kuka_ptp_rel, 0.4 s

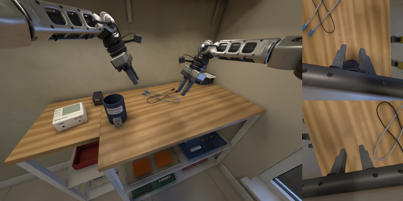R joints 116 44 -123 69 -45 77 -80, 536 -261 136, 0 40 -91, 100 7 3, 30. L joints 120 1 -125 48 -25 75 -66, 550 -34 214, -1 -41 -91, -99 15 -5, 30. Torso joints 308. Base. Head -12 35. Camera 126 -18 398, 80 -16 -58, -20 -98 0

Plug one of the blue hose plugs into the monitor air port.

R: PTP_REL {A1 -8.37, A2 -3.03, A3 -0.74, A4 -10.57, A5 6.50, A6 -12.71, A7 11.72}
L: PTP_REL {A1 -1.31, A2 1.46, A3 -2.94, A4 10.50, A5 -4.60, A6 -23.65, A7 25.49}
L: GRIP(27.0)
